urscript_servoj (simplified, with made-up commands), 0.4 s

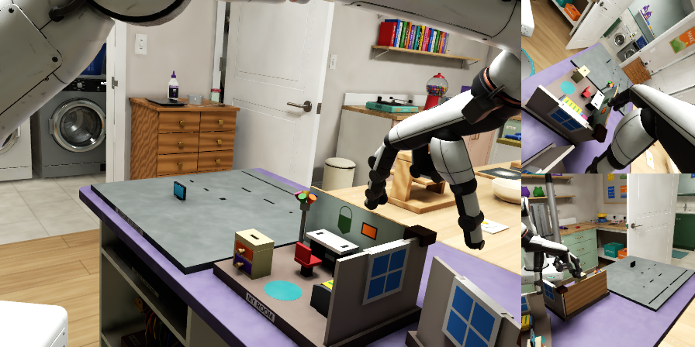R joints -9 39 59 4 110 -161, 669 237 174, 19 16 -97, -60 80 2, 136, tips 21 -14 175, 33 148 177, 9 149 178, -14 57 94, -31 56 84. Torso joints 403. Base. Camera 425 -374 378, 2 97 -26, 100 1 10
servoj([-0.1505, 0.6725, 1.0302, 0.0662, 1.9279, -2.8125])
rq_move(0)
set_thumb([0.021, -0.014, 0.175])
set_index([0.033, 0.148, 0.177])
set_middle([0.009, 0.149, 0.178])
set_ring([-0.014, 0.057, 0.094])
set_little([-0.031, 0.056, 0.084])
set_torso([0.403])
set_base([0.000, 0.000, 0.0000])

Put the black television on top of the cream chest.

servoj([-0.1865, 0.5841, 1.0844, 0.0938, 1.8794, -2.6792])
rq_move(61)
set_thumb([0.022, 0.007, 0.177])
set_index([0.033, 0.127, 0.178])
set_middle([0.009, 0.130, 0.178])
set_ring([-0.015, 0.057, 0.094])
set_little([-0.030, 0.056, 0.084])
set_base([0.000, 0.000, 0.0001])
